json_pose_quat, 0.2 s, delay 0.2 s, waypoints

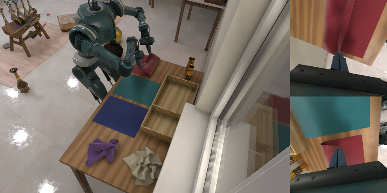R 347 8 72, 33 -3 -94, -94 8 -34, 2. L 366 208 73, 34 -4 -94, -94 8 -34, 2. Base. Camera 694 -1137 1102, -15 63 -76, 95 31 6
{"right": {"position": [0.347, 0.008, 0.072], "rotation": [0.113, -0.668, 0.725, -0.127], "gripper": 0.002}, "left": {"position": [0.366, 0.208, 0.073], "rotation": [0.113, -0.667, 0.725, -0.129], "gripper": 0.002}, "base": [0.000, 0.000, 0.000]}

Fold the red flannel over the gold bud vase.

{"right": {"position": [0.345, 0.008, 0.069], "rotation": [0.114, -0.668, 0.724, -0.128], "gripper": 0.004}, "left": {"position": [0.364, 0.209, 0.069], "rotation": [0.114, -0.667, 0.725, -0.129], "gripper": 0.004}}
